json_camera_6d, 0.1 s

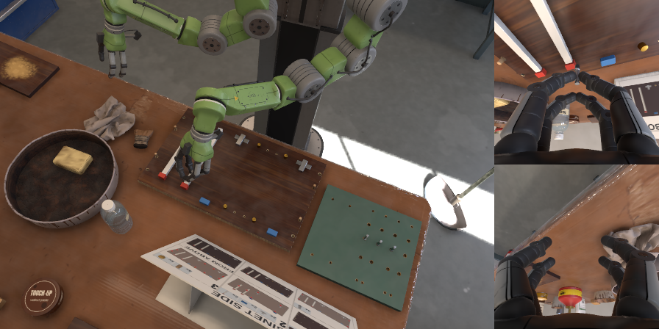R -474 -345 1297, -33 60 73, 50 77 -41, 72, tips 18 -44 146, 18 44 146, -18 44 146, -18 -44 146. L -169 27 1083, -31 70 65, 70 63 -34, 1, tips 18 9 147, 18 -8 147, -18 -6 146, -18 5 146. Base. Camera 1064, 3 -49 -87
{"right": {"position": [-0.474, -0.345, 1.297], "rotation": [0.805, -0.228, 0.547, 0.495, 0.766, -0.410], "gripper": 0.072, "thumb": [0.018, -0.044, 0.146], "index": [0.018, 0.044, 0.146], "middle": [-0.018, 0.044, 0.146], "ring": [-0.018, -0.044, 0.146]}, "left": {"position": [-0.169, 0.027, 1.083], "rotation": [0.646, -0.343, 0.682, 0.697, 0.630, -0.344], "gripper": 0.001, "thumb": [0.018, 0.009, 0.147], "index": [0.018, -0.008, 0.147], "middle": [-0.018, -0.006, 0.146], "ring": [-0.018, 0.005, 0.146]}, "base": [0.000, 0.000, 0.000]}

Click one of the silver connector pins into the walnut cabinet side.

{"right": {"position": [-0.474, -0.345, 1.297], "rotation": [0.805, -0.228, 0.547, 0.496, 0.765, -0.411], "gripper": 0.073, "thumb": [0.018, -0.044, 0.146], "index": [0.018, 0.044, 0.146], "middle": [-0.018, 0.044, 0.146], "ring": [-0.018, -0.044, 0.146]}, "left": {"position": [-0.224, 0.011, 1.090], "rotation": [0.729, -0.249, 0.637, 0.583, 0.713, -0.388], "gripper": 0.000, "thumb": [0.018, -0.003, 0.141], "index": [0.018, 0.010, 0.138], "middle": [-0.018, 0.008, 0.139], "ring": [-0.018, -0.009, 0.139]}, "base": [0.000, 0.000, 0.000]}
